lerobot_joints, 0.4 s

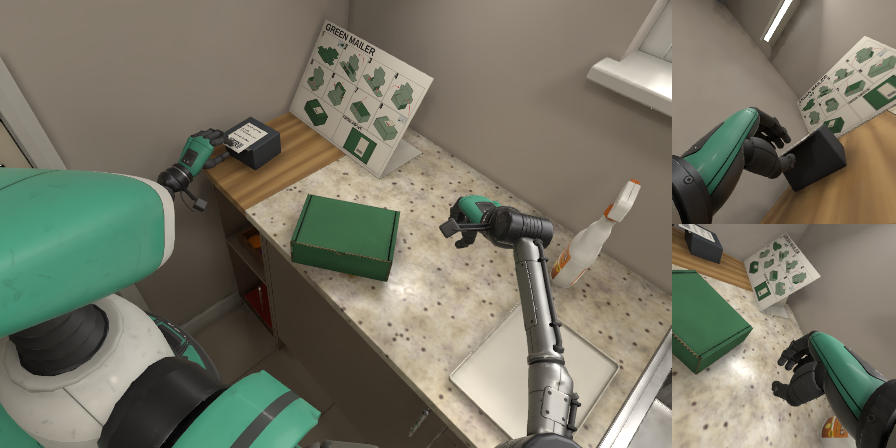R joints 83 59 -75 88 94 -50 -12, 600 -237 1082, 13 11 -99, 79 59 17, 26, tips 15 26 124, 21 66 125, 4 67 126, -13 67 122, -27 70 109. L joints 30 71 -59 94 -76 -45 146, 586 402 989, 89 6 -46, -46 3 -89, 17, tips 15 -31 124, 21 -63 125, 4 -62 125, -12 -63 122, -28 -64 109. Torso joints 326. Base. Camera 9 -299 1708, 56 33 -76, 56 -83 5
{"right_j1.pos": 82.8, "right_j2.pos": 59.1, "right_j3.pos": -75.1, "right_j4.pos": 87.7, "right_j5.pos": 93.5, "right_j6.pos": -50.2, "right_j7.pos": -11.7, "right_grip.pos": 27, "right_thumb_x.pos": 14.7, "right_thumb_y.pos": 26.2, "right_thumb_z.pos": 124.0, "right_index_x.pos": 20.8, "right_index_y.pos": 66.4, "right_index_z.pos": 125.3, "right_middle_x.pos": 3.7, "right_middle_y.pos": 67.1, "right_middle_z.pos": 125.6, "right_ring_x.pos": -13.0, "right_ring_y.pos": 67.4, "right_ring_z.pos": 121.5, "right_little_x.pos": -27.3, "right_little_y.pos": 69.6, "right_little_z.pos": 109.5, "left_j1.pos": 29.7, "left_j2.pos": 71.4, "left_j3.pos": -58.9, "left_j4.pos": 93.8, "left_j5.pos": -75.7, "left_j6.pos": -44.6, "left_j7.pos": 145.8, "left_grip.pos": 17, "left_thumb_x.pos": 15.0, "left_thumb_y.pos": -31.1, "left_thumb_z.pos": 124.3, "left_index_x.pos": 20.7, "left_index_y.pos": -63.4, "left_index_z.pos": 125.3, "left_middle_x.pos": 4.2, "left_middle_y.pos": -62.4, "left_middle_z.pos": 125.4, "left_ring_x.pos": -12.4, "left_ring_y.pos": -63.1, "left_ring_z.pos": 121.6, "left_little_x.pos": -28.0, "left_little_y.pos": -64.2, "left_little_z.pos": 109.4, "t1.pos": 325.9, "forward.pos": 0.0, "left.pos": 0.0, "turn_left.pos": 0.0}

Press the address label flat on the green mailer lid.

{"right_j1.pos": 82.8, "right_j2.pos": 59.1, "right_j3.pos": -75.0, "right_j4.pos": 87.7, "right_j5.pos": 93.5, "right_j6.pos": -50.2, "right_j7.pos": -11.7, "right_grip.pos": 27, "right_thumb_x.pos": 15.4, "right_thumb_y.pos": 25.9, "right_thumb_z.pos": 124.2, "right_index_x.pos": 20.8, "right_index_y.pos": 65.8, "right_index_z.pos": 125.3, "right_middle_x.pos": 3.7, "right_middle_y.pos": 67.5, "right_middle_z.pos": 124.9, "right_ring_x.pos": -13.0, "right_ring_y.pos": 68.1, "right_ring_z.pos": 122.0, "right_little_x.pos": -27.3, "right_little_y.pos": 69.7, "right_little_z.pos": 109.5, "left_j1.pos": 31.4, "left_j2.pos": 68.3, "left_j3.pos": -58.3, "left_j4.pos": 90.0, "left_j5.pos": -76.9, "left_j6.pos": -42.3, "left_j7.pos": 146.1, "left_grip.pos": 3, "left_thumb_x.pos": 15.1, "left_thumb_y.pos": -37.5, "left_thumb_z.pos": 124.3, "left_index_x.pos": 20.7, "left_index_y.pos": -55.4, "left_index_z.pos": 125.3, "left_middle_x.pos": 4.2, "left_middle_y.pos": -54.1, "left_middle_z.pos": 125.5, "left_ring_x.pos": -12.4, "left_ring_y.pos": -54.8, "left_ring_z.pos": 121.6, "left_little_x.pos": -27.0, "left_little_y.pos": -54.4, "left_little_z.pos": 109.5, "t1.pos": 325.9, "forward.pos": 0.0, "left.pos": 0.0, "turn_left.pos": 0.0}
